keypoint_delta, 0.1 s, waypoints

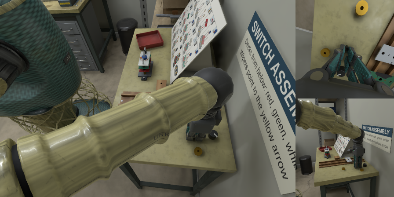R 110 501 221, 0 100 -1, 12 1 99, 11. Camera 521, -7 80 60, 100 8 0

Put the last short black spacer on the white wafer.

R495462509500499504499499495
